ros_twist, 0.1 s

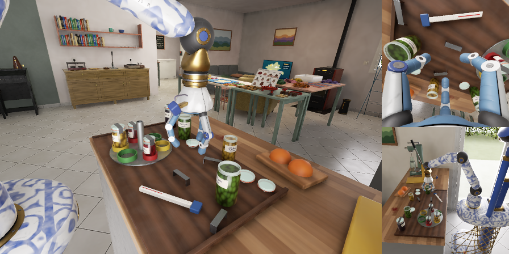R 511 -74 140, 0 1 -100, 6 100 1, 66, tips 0 -41 147, 36 20 147, -35 21 146. Base. Camera 244 -432 366, 54 75 -38, 81 -58 3

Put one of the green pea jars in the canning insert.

twist: {linear: {x: 0.068, y: -0.229, z: 0.001}, angular: {x: 0.01, y: -0.04, z: -0.73}}
gripper: {position: 0.066}
thumb: {thumb_x: 0.000, thumb_y: 0.000, thumb_z: 0.000}
index: {index_x: 0.000, index_y: 0.000, index_z: 0.000}
middle: {middle_x: 0.000, middle_y: 0.000, middle_z: 0.000}
cmd_vel: {linear: {x: 0.000, y: 0.000}, angular: {z: 0.00}}
